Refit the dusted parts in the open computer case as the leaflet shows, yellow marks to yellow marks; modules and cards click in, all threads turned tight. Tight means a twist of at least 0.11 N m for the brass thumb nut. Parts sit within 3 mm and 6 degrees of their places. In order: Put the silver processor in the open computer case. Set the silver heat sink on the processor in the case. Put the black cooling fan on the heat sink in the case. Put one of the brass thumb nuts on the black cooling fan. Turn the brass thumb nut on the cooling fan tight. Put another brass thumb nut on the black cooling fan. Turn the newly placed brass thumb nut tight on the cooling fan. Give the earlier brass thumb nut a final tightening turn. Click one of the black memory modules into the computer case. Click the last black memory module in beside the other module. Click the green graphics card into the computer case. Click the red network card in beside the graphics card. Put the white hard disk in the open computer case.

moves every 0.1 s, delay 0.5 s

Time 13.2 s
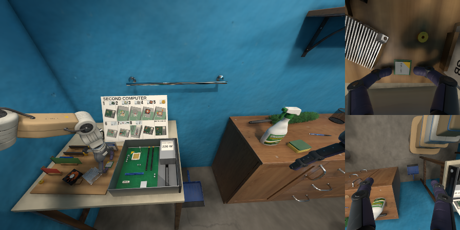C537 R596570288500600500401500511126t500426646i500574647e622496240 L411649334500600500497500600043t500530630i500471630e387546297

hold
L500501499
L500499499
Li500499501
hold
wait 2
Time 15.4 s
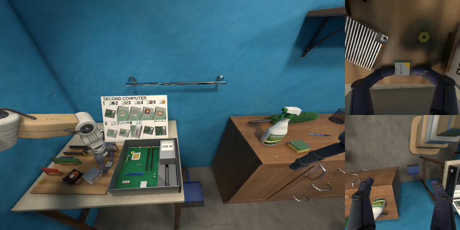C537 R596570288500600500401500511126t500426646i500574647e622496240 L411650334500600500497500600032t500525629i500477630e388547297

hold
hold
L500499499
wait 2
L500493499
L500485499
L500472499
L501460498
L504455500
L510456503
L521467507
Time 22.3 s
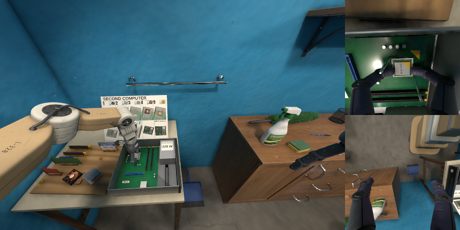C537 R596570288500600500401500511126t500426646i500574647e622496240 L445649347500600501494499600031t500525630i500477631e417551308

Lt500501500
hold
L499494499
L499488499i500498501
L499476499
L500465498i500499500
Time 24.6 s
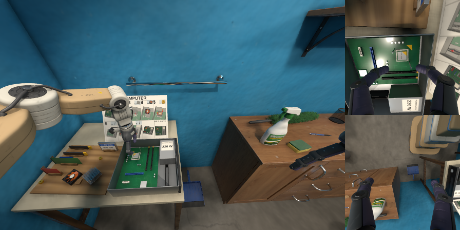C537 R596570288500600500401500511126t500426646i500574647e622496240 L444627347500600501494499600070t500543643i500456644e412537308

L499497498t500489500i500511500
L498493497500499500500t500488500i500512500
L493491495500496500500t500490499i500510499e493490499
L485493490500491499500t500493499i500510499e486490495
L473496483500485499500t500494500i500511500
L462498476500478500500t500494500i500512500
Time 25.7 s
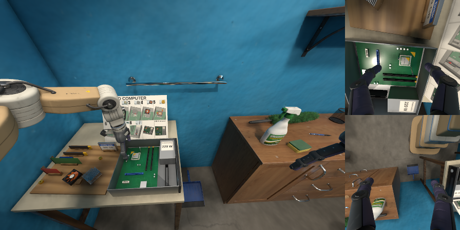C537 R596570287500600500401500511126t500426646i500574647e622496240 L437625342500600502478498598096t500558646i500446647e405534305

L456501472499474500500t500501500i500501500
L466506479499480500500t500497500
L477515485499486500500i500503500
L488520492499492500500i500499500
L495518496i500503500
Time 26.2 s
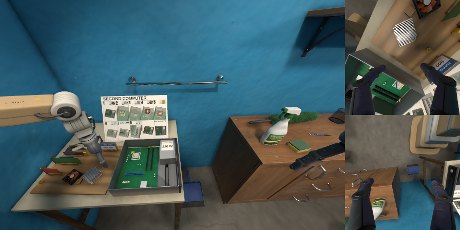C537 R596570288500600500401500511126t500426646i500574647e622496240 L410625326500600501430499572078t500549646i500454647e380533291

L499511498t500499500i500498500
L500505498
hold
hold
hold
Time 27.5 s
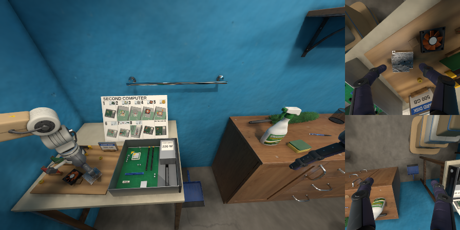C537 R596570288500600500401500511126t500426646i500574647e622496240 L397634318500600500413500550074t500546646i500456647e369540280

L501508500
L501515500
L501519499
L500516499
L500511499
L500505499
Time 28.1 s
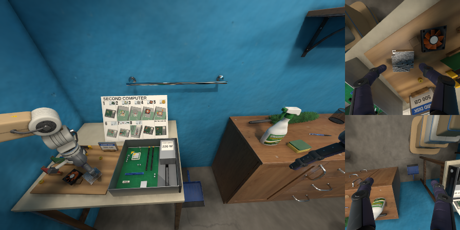C537 R596570288500600500401500511126t500426646i500574647e622496240 L398635318500600500413500550074t500546646i500456647e370540280

hold
hold
hold
hold
L500499500t500495500i500505500
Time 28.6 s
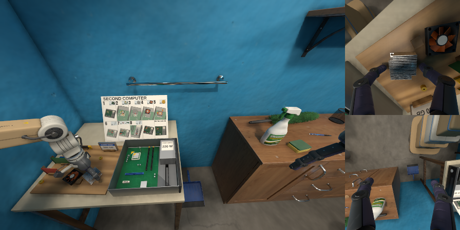C537 R596570288500600500401500511126t500426646i500574647e622496240 L398643319500600500413500550074t500546646i500456647e371543282

L500500500
Li500505500
Lt500495500i500505500
Lt500495500i500505500
Lt500495500i500505500
Lt500495500i500505500
Lt500497499
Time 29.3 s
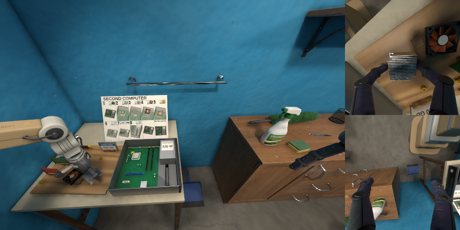C537 R596570288500600500401500511126t500426646i500574647e622496240 L398644319501600500413500550066t500542646i500459647e371544282

Lt500491498i500513497
Lt500485496i500523494
L501497499t500483496i500526493
L501492499t500482496i500526493
L500484499
L500471499
L501459500500501501500
L506456502500504501500
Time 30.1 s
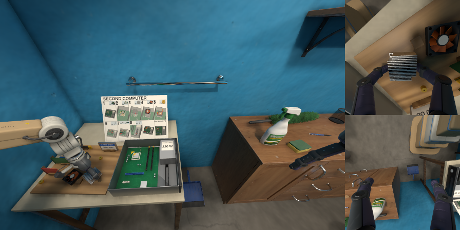C537 R596570288500600500401500511126t500426646i500574647e622496240 L398644319501600500413500550054t500535646i500465646e371544282

L513459506500507500500e509477508
L524470514499514500500e520477521
L534483521499521500500
L546492527500528501500
L553496530500532500500
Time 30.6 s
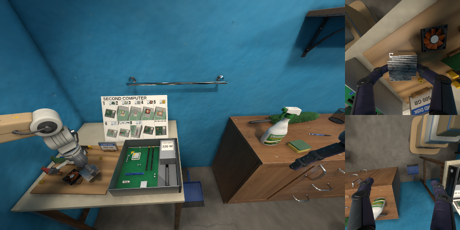C537 R596570288500600500401500511126t500426646i500574647e622496240 L398633319500600500414500550053t500535646i500465646e370540280

L556498531500534500500
L555498531500533500500
L551498530501531500500
L544500525501527499500
L533506519501521499500
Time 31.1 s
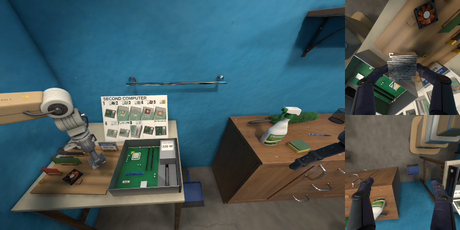C537 R596570288500600500401500511126t500426646i500574647e622496240 L412621328500600500432500573053t500535646i500465646e380531290

L521513512501514500500
L509515506501506500500
L503514501501502500500
L499508499
hold
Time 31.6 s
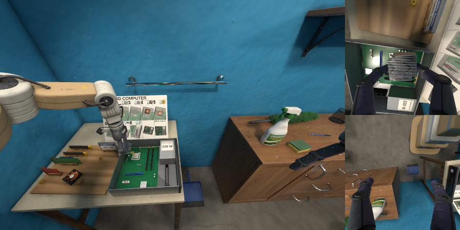C537 R596570288500600500401500511126t500426646i500574647e622496240 L438621343500600499482501598053t500535646i500465646e406530305

hold
hold
hold
hold
hold
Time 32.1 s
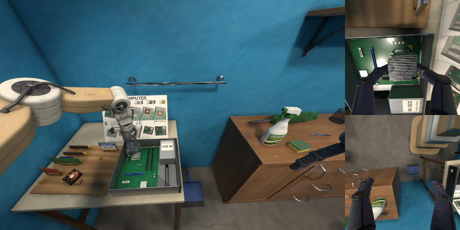C537 R596570287500600500401500511126t500426646i500574647e622496240 L444628347500600500495500600053t500535646i500465646e415535308

hold
hold
L499499498
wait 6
L499499499
L499500499
L500502498
L501502498
L501502498
L500503499
L499504499
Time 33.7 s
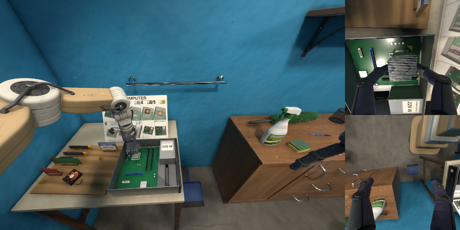C537 R596570287500600500401500511126t500426646i500574647e622496240 L444628347500600500495500600053t500535646i500465646e414535308

L499504499
L499504499
L499504499
L499504498
L499504498
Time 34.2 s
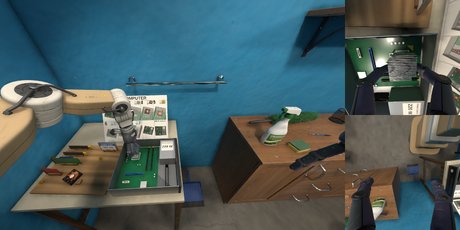C537 R596570287500600500401500511126t500426646i500574647e622496240 L444630347500600500495500600053t500535646i500465646e415536308

L499505499
L500504499
L500504499
L499504499
L499504499
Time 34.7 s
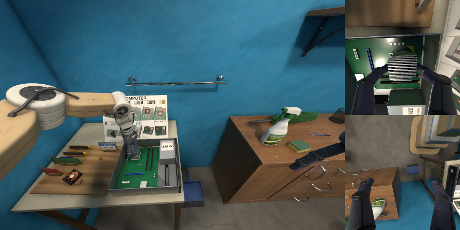C537 R596570287500600500401500511126t500426646i500574647e622496240 L444633347500600500495500600053t500535646i500465646e415538308

L499504498
L499505498
L499505498
L499504499
L499504499
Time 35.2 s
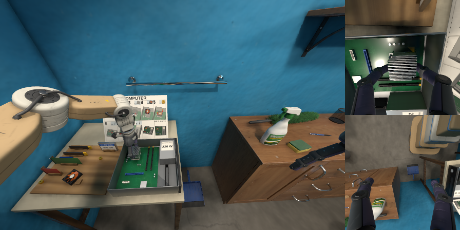C537 R596570287500600500401500511126t500426646i500574647e622496240 L444637347500600500495500600053t500535646i500465646e416540309

L500504499
L500504499
L499504498
L499504498
L499503499
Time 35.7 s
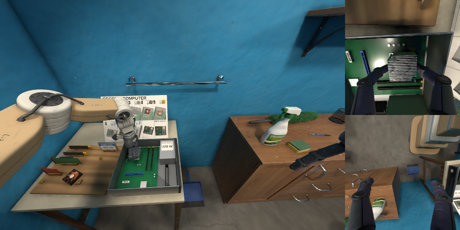C537 R596570287500600500401500511126t500426646i500574647e622496240 L444640347500600500495500600053t500535646i500465646e416542309

hold
hold
hold
Lt500487498i500520496
Lt500496499i500507499
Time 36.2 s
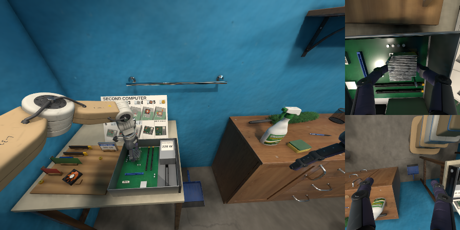C537 R596570287500600500401500511126t500426646i500574647e622496240 L444643347500600500495500600053t500535646i500465646e417544309

Lt500501500i500499500
L499499499t500503500i500497500
Lt500504500i500497500
hold
L500497498t500506500i500495500
L500492498t500506500i500494500
L499484499i500494500
L497471498
L494461497
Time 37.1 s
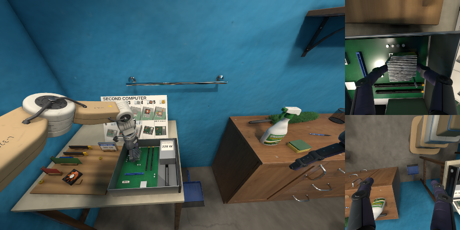C537 R596570288500600500401500511126t500426646i500574647e622496240 L444643347500600500495500600059t500538646i500462646e417544309

L485463492500502500500
L473473487499505500500
L457484481499508500500
L446493477499509500500e455490481
L440498475500510500500e451493475
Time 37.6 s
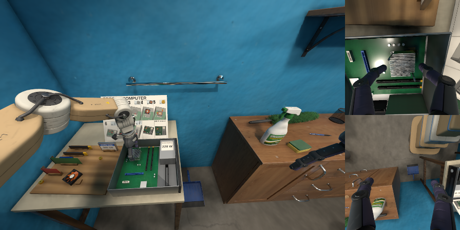C537 R596570287500600500401500511126t500426646i500574647e622496240 L444637347500600500495500600073t500545646i500456646e415540308

L438499474500511500500e452497471
L438499473499512500500e455500468
L437499472499512500500e460500466
L437499473499511500500e461505462
L438499473500511500500e465510461
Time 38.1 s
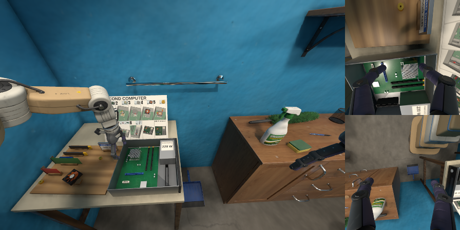C537 R596570287500600500401500511126t500426646i500574647e622496240 L428625340500600500505500600073t500545646i500455646e397531302

L443500475500510501500
L452503479500509501500
L464512484500507501500
L477520490500504501500
L490521495e499512501
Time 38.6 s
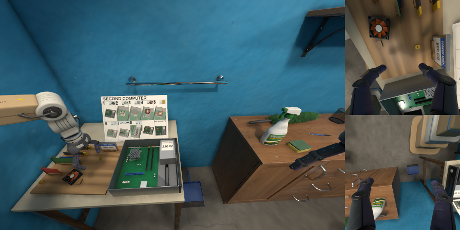C537 R596570288500600500401500511126t500426646i500574647e622496240 L396625327501600500525500597073t500545646i500455646e373531284

L498517497e501511503
L501509498e501508502
Le501503501
L501498499
L501497500500501500500
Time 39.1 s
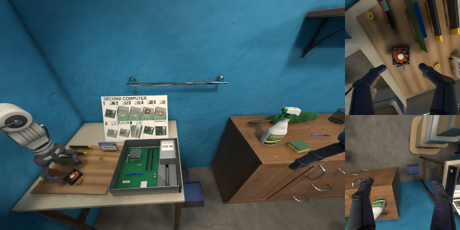C537 R596570288500600500401500511126t500426646i500574647e622496241 L374630318501600500538500593073t500545646i500455646e364536271

L500498499
L500499499500500500500
hold
hold
hold
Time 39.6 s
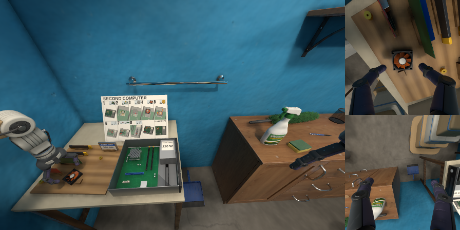C537 R596570288500600500401500511126t500426646i500574647e622496240 L373635317500600500538500592073t500545646i500455646e364539271

hold
L502498499
hold
L502498499
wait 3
L500503499
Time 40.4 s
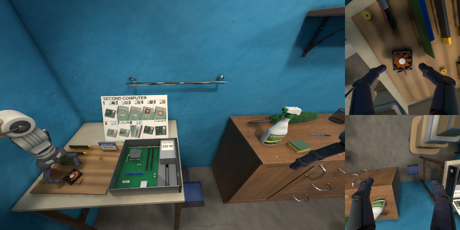C537 R596570288500600500401500511126t500426646i500574647e622496240 L373635317500600500538500592073t500545646i500455646e364539271

L500508499
L500515498
L500519498
L501516499
L501511499
hold
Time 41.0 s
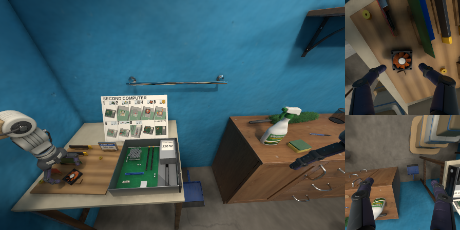C537 R596570288500600500401500511126t500426646i500574647e622496240 L373636317500600500538500592073t500545646i500455646e364539271

L500501499
hold
hold
L501498499
hold
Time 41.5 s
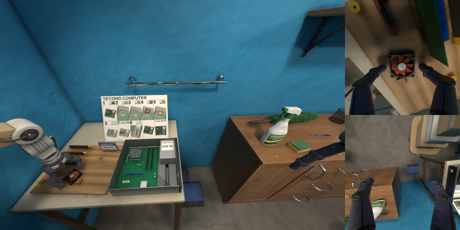C537 R596570288500600500401500511126t500426646i500574647e622496240 L373644317500600500538500592073t500545646i500455646e365542273

hold
Lt500495500i500506500
L500499499
Lt500495500
L501499499t500495500i500505500
Lt500495500i500505500
Lt500495500i500505500
Lt500495500i500505500
Lt500497500i500505500
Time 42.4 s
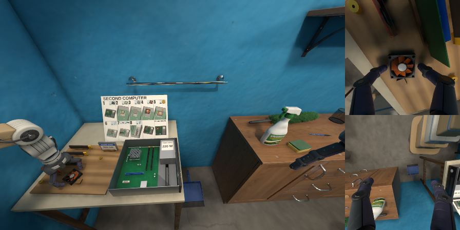C537 R596570288500600500401500511126t500426646i500574647e622496240 L373644317500600500538500592066t500541646i500459646e365542273

Lt500491499i500515498
Lt500485497i500524495
L500497499t500483496i500525494
L500492499t500481495i500526493
L501483499
L501469498t500482496
L503458499
L510456503500498500500
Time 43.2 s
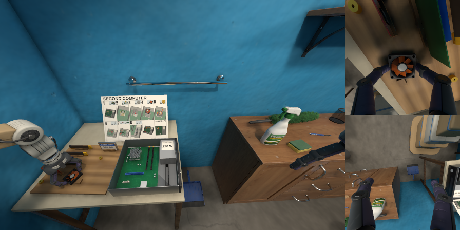C537 R596570288500600500401500511126t500426646i500574647e622496240 L373644317500600500538500592054t500535646i500465647e365542274

L519463507499496500500
L534476514499494500500
L548488519499492500500
L558495523499490500500
L562498524500489500500e536490543
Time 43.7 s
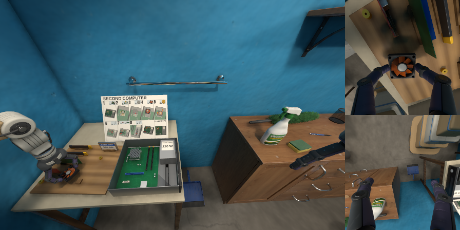C537 R596570288500600500401500511126t500426646i500574647e622496240 L374633317500600501538499592053t500535646i500465646e363539270

L563499525500489500500e540491542
L562497525500489500500
L563498525500489500500
L563499524500489499500e553499533
L560499523501489499500e554498527
